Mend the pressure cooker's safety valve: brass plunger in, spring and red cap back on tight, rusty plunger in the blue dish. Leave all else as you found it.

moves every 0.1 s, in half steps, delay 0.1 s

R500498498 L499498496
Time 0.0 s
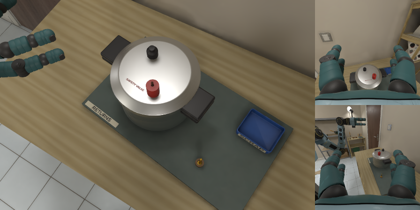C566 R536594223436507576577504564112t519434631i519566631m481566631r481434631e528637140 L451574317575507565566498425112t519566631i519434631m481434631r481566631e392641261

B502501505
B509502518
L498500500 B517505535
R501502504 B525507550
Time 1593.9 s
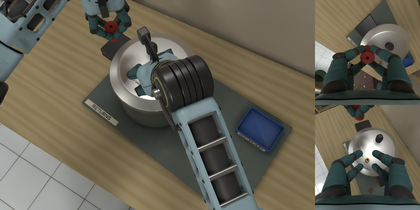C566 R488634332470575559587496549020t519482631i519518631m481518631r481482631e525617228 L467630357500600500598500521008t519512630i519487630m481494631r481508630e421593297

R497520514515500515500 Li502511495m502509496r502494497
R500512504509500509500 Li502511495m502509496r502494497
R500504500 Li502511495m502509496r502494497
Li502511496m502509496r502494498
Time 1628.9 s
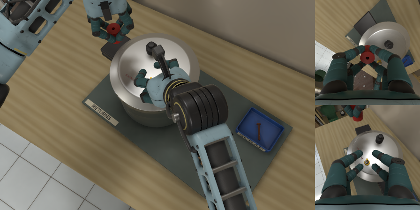C566 R493637326464567565587500549020t519482631i519518631m481518631r481482631e533626218 L469631354500600500598500521008t519512630i519487630m481494631r481508630e421596297

R568488376e569534406 L575512413t499490496i505514494m503511495r503492497
R571490374e564530402 L577516411t499489495i505516493m503512494r503490496
R566492378e558522401 L570518416t499488495i505516493m503513494r503490496
R559492391e549512410 L557516431i505516493m503513494r503490496
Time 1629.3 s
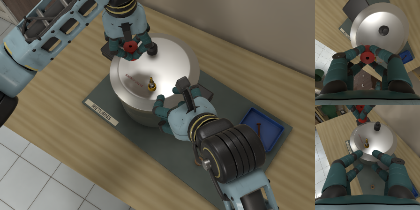C566 R504635307464566566587500549020t519482631i519518631m481518631r481482631e544631202 L481633341500600501598500521008t519511630i519488630m481494631r481507630e424601295

R544494416 L543516446t499490496i505514494m503511495r503493497
R528496442 L530512465t499492497i504511495m502508496r503496498
R513498469 L516508479i504511495m502508496r503496498
L505502490i504511495m502508496r503495498
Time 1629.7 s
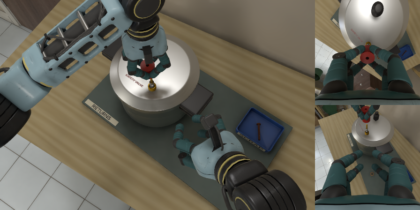C566 R511634294463566565587500549020t519482631i519518631m481518631r481482631e549632192 L489636332500600500598500521008t519511630i519487630m481494631r481508630e427604293

Li504512495m502508496r503495498
Li504512495m502508496r503495498
Li504512495m502508496r503495498
Li504512496m502508497r503495498
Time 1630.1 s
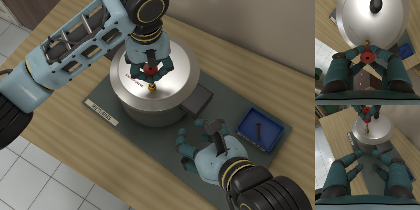C566 R511634293463567565587500549020t519482631i519518631m481518631r481482631e549632191 L489636332500600500598500521008t519512630i519487630m481494631r481508630e427604293

Li505512496m502508497r503495498
L496498500i505512495m502508497r503495498
R496500500 L496498502i505512495m502509496r503495498
Li505512495m502509496r503495498
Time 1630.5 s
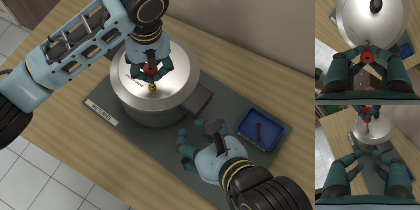C566 R511634293463567565587500549020t519482631i519518631m481518631r481482631e549632192 L489636332500600500598500521008t519512630i519487630m481494631r481508630e427604293

Lt499492497i505512495m502509496r503495498
Li505512495m502508496r503495498
Li505512495m502508496r503495498
Li505512495m502508496r503495498
L498500498i504512495m502508497r503495498
L498512496i504512495m502508497r504495498
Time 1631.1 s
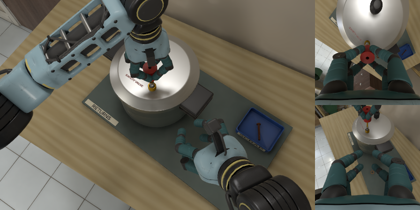C566 R511634293463567565587500549020t519482631i519518631m481518631r481482631e549632192 L489636332500600500598500521008t519512630i519487630m481494631r481508630e427604293

L498526496i504512495m502508497r504495498
L496544496i504512495m503508496r504495498
L496556496i504512495m503508496r504495498
L496550498i504512495m503508496r504495498
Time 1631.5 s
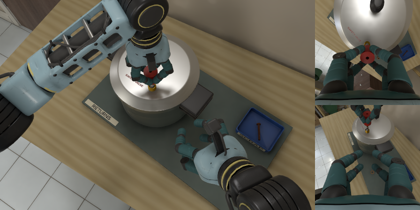C566 R511634293463567565587500549020t519482631i519518631m481518631r481482631e549632192 L489642332500600500598500521008t519512630i519487630m481494631r481508630e426607292

L498534498i504512495m503508496r504495498
L498520498i504512495m503508496r504495498
L498514498i504512495m503508496r504495498
L498514498i504512495m503508496r504495498
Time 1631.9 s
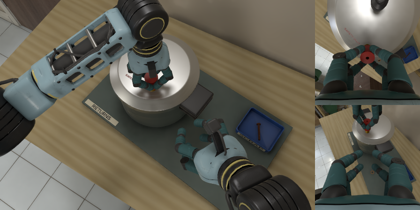C566 R511634293463567565587500549020t519482631i519518631m481518631r481482631e549632192 L489647332500600500598500521008t519512630i519487630m481494631r481508630e426609292

L498516498i504512495m503508497r504495498
L498516498i504512495m503508497r504495498
L498512498i504512495m503508497r504495498
L498508498i504512495m503509496r504495498
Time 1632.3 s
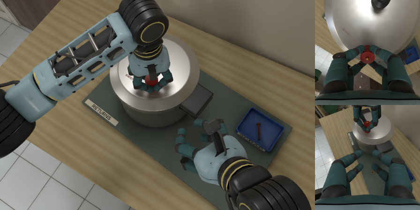C566 R511634293463567565587500549020t519482631i519518631m481518631r481482631e549632192 L489649332500600500598500521008t519512630i519487630m481494631r481508630e425610291

Li504512495m503509496r504495498
Lt499491496i505513494m503510495r504493497
Lt498490495i505515493m503512494r504491496
Lt498489495i505517492m503513493r504489495
Li505516492m503513493r504490495
R500498498 L498500496500520500500i505516492m503513493r504490495
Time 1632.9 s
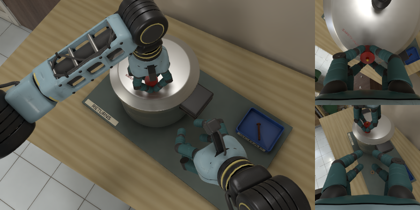C566 R511634293463567565587500549020t519482631i519518631m481518631r481482631e549632192 L488650332500600500598500521007t519512630i519488630m481494631r481507630e425610291

L498500496500564500500i505516492m503513493r504490495
L498500496500606500500i505516492m503512494r504490496
L498500496500634500500i505516492m503512494r504490496
L498500496500644500500i505516492m503513494r504491496e493482509
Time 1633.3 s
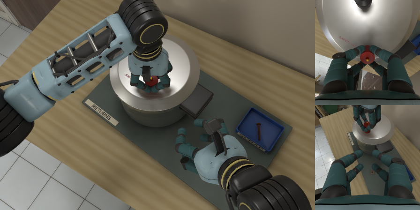C566 R511634293463567565587500549020t519482631i519518631m481518631r481482631e549632192 L488650332500600500597500475008t519511630i519488630m481494631r481507630e424609292

L498500496500646500500i505516492m503513494r504490495
L498500496500646500500i505517492m503513493r504491495
L498500496500646500500i505517492m503513493r504491495
L500500496500648500500i505517492m503513493r504491495
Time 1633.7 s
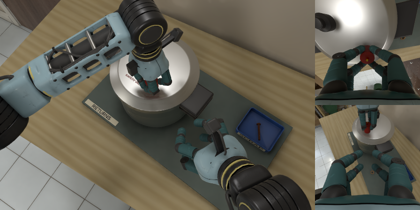C566 R511634293463567565587500549020t519482631i519518631m481518631r481482631e549632192 L488650332500600500547501412008t519511630i519487630m481494631r481507629e423607294

L500500496500648500500i505517492m503513494r504491496
L500500496500648500500i505517492m503513494r504491496
L500500496498646500500i505517492m503513493r504491496e499482506
L500500496498646500500i505517492m503513493r504491496
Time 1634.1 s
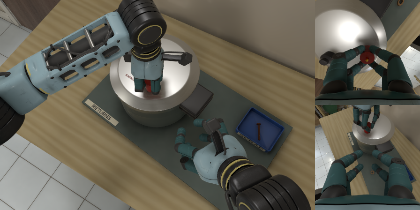C566 R511634293463567565587500549020t519482631i519518631m481518631r481482631e549632192 L488650332500600501467501406007t519511630i519488630m481494631r481507629e422605295

L502500496500646500500i505517492m503513493r504491496
L503500494500648500500i505517492m503513494r504491496
L503500494500648500500i505517492m503513494r504491496
L503500494500648500500i505517492m503513494r504491496
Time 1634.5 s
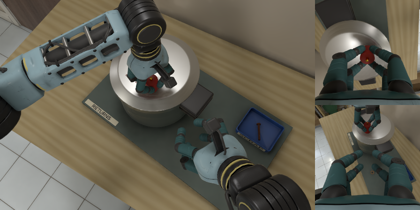C566 R511634293463567565587500549020t519482631i519518631m481518631r481482631e549632192 L488650333500600500408500461007t519511630i519488630m481494630r481507629e421603295

L501500494500648500500i505516492m503513494r504491496
L501500492500648500500i505516492m503513494r504491496e504482504
L501500492500646502500i505516492m503513494r504491496e504486500
L501500492500646502500t499489495i505516493m503513494r504491496e506486501
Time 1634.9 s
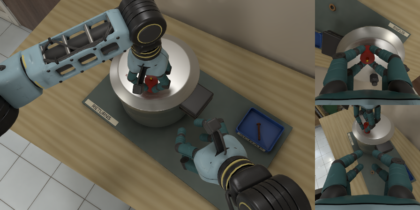C566 R511634293463567565587500549020t519482631i519518631m481518631r481482631e549632192 L489650333500600500409500541007t519511630i519488629m481494630r481507629e421601296

L501500492500646500500i505516493m503513494r504491496e506490501
L501500492500648500500i505516493m503512494r504491496
L499500494500648500500i505515493m503511495r504491496
L499500494500648500500i505515493m503511495r504490496
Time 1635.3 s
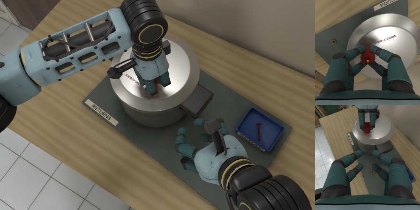C566 R511634293463567565587500549020t519482631i519518631m481518631r481482631e549632192 L489650332500600500469500595007t519512630i519489629m481495630r481507629e421600296

L499500494500648500500i505515493m503511495r504490496
L499500494500648500500i505515493m503511495r504490496
L499500494500646500500i505515493m503510495r504490496
L499500494500626500500t499493498i503509497m502506498r502495498
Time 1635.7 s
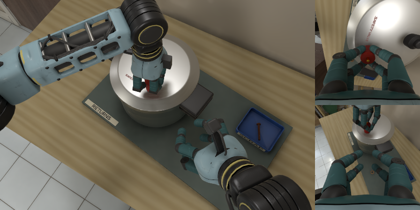C566 R511634293463567565587500549020t519482631i519518631m481518631r481482631e549632192 L489650332500600500549500587007t519512630i519489629m481495630r481507630e421599296

L498500496500586500500t500499500i500501500m500501500r500499500
L498500496500546500500t500502500i500498500m500498500r500502500
Lt500504500i500497500m500496500r500504500
L498502496500486500500i500497500r500504500e504494500
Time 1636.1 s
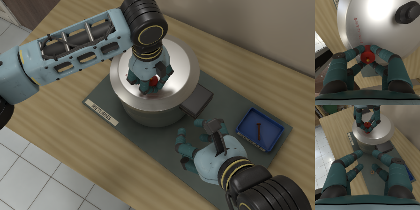C566 R511634293463567565587500549020t519482631i519518631m481518631r481482631e549632192 L489650332500600500578500563013t520515630i519486630m481494630r481509630e421599296

L498500498500438500500m500496500r500503500
L498498498500396500500t499501500i500498500m500497500r500502500
L498498498502370498500t499501499i500499499
L498498498502360500500i500500499
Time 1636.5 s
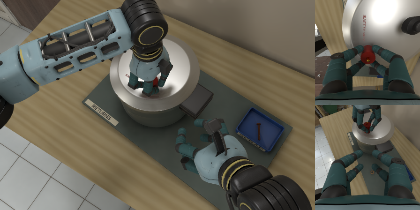C566 R511634293463567565587500549020t519482631i519518631m481518631r481482631e549632192 L489650332500600500543500590018t519518630i519483630m481490631r481512630e420599296

L498500498500358500500i500503500
L498500498500356500500t500499500
L498500498500356500500i500502500e504502496
L496498498500356500500
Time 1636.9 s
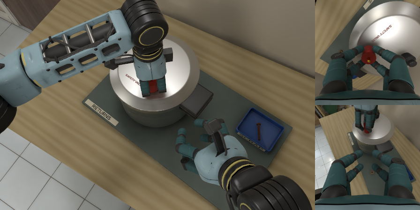C566 R511634293463567565587500549020t519482631i519518631m481518631r481482631e549632192 L489650332500600500464500593016t519518630i519486630m481490630r481512630e421600296

L496498498500356500500
L494498497500356500500t501499500
L496498496500356500500
L497498494500356498500t500499500m500501500
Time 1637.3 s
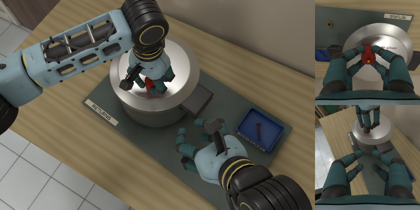C566 R511634293463567565587500549020t519482631i519518631m481518631r481482631e549632192 L489650332500600500408500538015t519517630i519486630m481490631r481512630e421601296

L497498494500356498500t500498500
L497498494500356500500
L497500494500356500500e508506497
L499500494500358500500m500502499r500501500
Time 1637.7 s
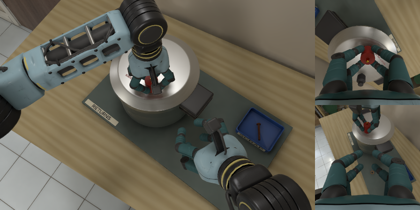C566 R511634293463567565587500549020t519482631i519518631m481518631r481482631e549632192 L488650333500600500409500459013t519515630i519486630m481489631r481512630e422603295

L499500494500358500500
L501498494500356498500
L501498494500356498500m500503499
L501500494500356500500
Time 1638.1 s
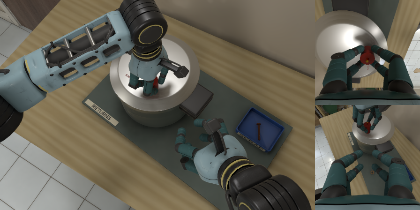C566 R511634293463567565587500549020t519482631i519518631m481518631r481482631e549632192 L488650332500600500466500406013t519515630i519485630m481489631r481513630e422605295

L501500494500356500500m500504499
L501500494500356500500m500504498e509506495
L501500494500356500500i500501499
L500500496500358500500m500505498
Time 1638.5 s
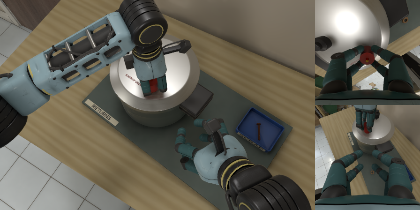C566 R511634293463567565587500549020t519482631i519518631m481518631r481482631e549632192 L488650332500600500545500411014t519515630i519485630m481489631r481513630e423607294

L500500496500358500500r500499500
L500498496502378500500i500502500
L500498496502418500500
Lm500505499
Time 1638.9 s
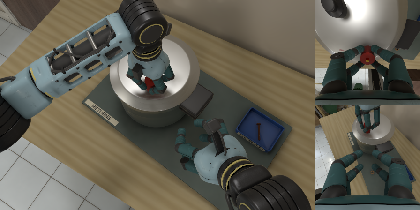C566 R511634293463567565587500549020t519482631i519518631m481518631r481482631e549632192 L488650332500600500592500460013t519515630i519486630m481490630r481513630e424609293

hold
Lt499498501i500497501m500499500r500498501
Li500496501m500498500
L500500496t500497501r500497501
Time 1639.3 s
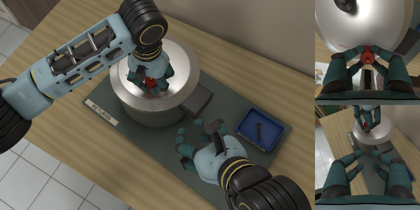C566 R511634293463567565587500549020t519482631i519518631m481518631r481482631e549632192 L488650332500600500594500467014t519514631i519484630m481489631r481512631e424609292

Lt500502500m500499500r500496500
Lr500496500
Lr500495500
Lr500495500
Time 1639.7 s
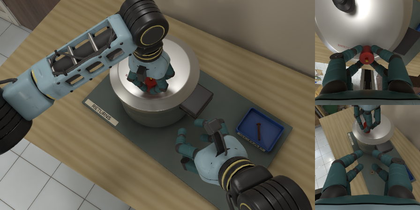C566 R511634293463567565587500549020t519482631i519518631m481518631r481482631e549632192 L489650332500600500594500466017t519516631i519482631m481487631r481508631e424609292

Lt500498499i500502499m500503499r500497498
Lt500493498i500509497m500510496r500491495
Lt500489496i500516494m500516493r500485492
Lt500494498i500511497m500511496r500490495
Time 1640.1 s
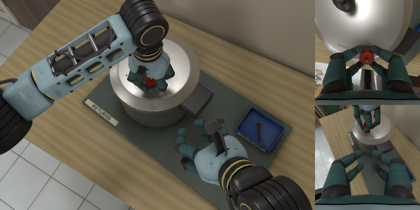C566 R511634293463567565587500549020t519482631i519518631m481518631r481482631e549632192 L489650332500600500594500466011t519512630i519485630m481491630r481506630e424609292

Lt500494498i500510497r500490495
Li500511496m500509496r500489495
Li500510496m500509496r500490495
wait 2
L498498498500546500500
L498500498500590500500
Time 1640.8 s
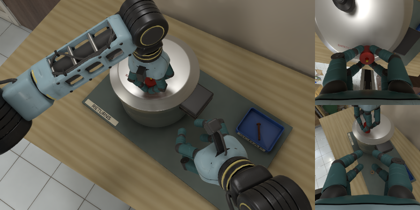C566 R511634293463567565587500549020t519482631i519518631m481518631r481482631e549632192 L488650332500600500592500462010t519512630i519485630m481491630r481505630e424609293

L498500498500626500500
L498502498500640500500i500512495m500511495r500488494
L500502498498644500500t499493497i500514494m500512494r500487493e497482506
L500500498498644500500t499492496i500516493m500514493r500485492
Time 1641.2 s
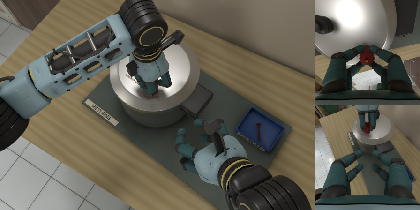C566 R511634293463567565587500549020t519482631i519518631m481518631r481482631e549632192 L488651332500600500543501410010t519511630i519485630m481491630r481505630e423607293

L500500498498644500500i500515494
L500500498500646500500t500493497
L502500496500646500500
L502500496500646500500
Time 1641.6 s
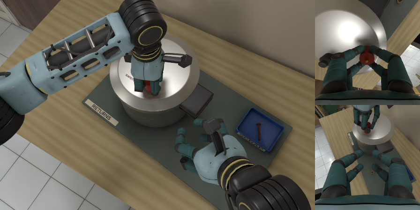C566 R511634293463567565587500549020t519482631i519518631m481518631r481482631e549632192 L488651332500600500463500407009t519511629i519486630m481492629r481505630e422605294

L502500496498646500500e498484502
L503500494498646500500
L503500494500644500500
L503500492500644500500r500486493
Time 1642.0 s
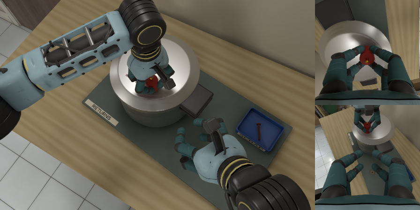C566 R511634294463567565587500549020t519482631i519518631m481518631r481482631e549632192 L488651333500600500407500463009t519511629i519486630m481492629r481505630e421603295

L501500492500646500500
L501500492500646500500
L501500492500646502500
L501500492500646502500e504486500
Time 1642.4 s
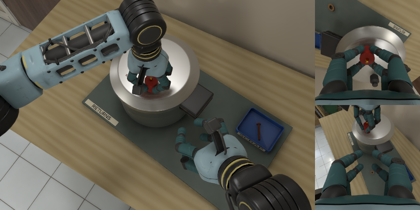C566 R511634294463567565587500549020t519482631i519518631m481518631r481482631e549632192 L488651333500600500410500543008t519511629i519486630m481492629r481505630e421602296

L499500492500646502500e504488500
L499500492500646500500e502488502
L497500492500644500500e502492502
L497500492500644500500e506492503
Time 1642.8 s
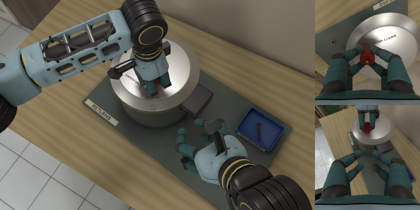C566 R511634293463567565587500549020t519482631i519518631m481518631r481482631e549632192 L489651333500600500469500595008t519511629i519487629m481492629r481505630e420600296

L497500494500644500500t499492497m501512494e504494500
L497500494500646502500
L496500496500646500500
L496500496500638500500t499494498i500510496m500509496r500489495
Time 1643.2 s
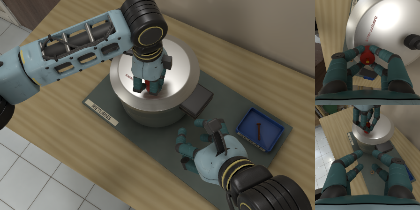C566 R511634293463567565587500549020t519482631i519518631m481518631r481482631e549632192 L489651332500600500548500587009t519512629i519487629m481492629r481505630e420599296

L496500496500602500500t500498499i500504499m500503499r500496498
L496500496500560500500t500501500i500499500m500499500r500501500
Lt500503500i500497500m500497500r500503500
L496500498500502500500t500503500i500497500m500497500r500503500
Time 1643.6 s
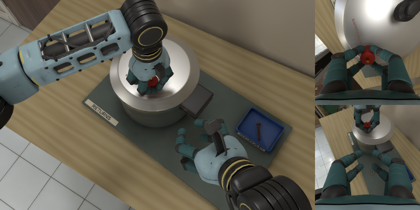C566 R511634293463567565587500549020t519482631i519518631m481518631r481482631e549632192 L489651332500600500582500558013t519514630i519485630m481491630r481508631e420599297

L498500498500456500500
L498500498500412500500e504500498
L498500498500376500500i500503500r500501500
L496500500500362500500
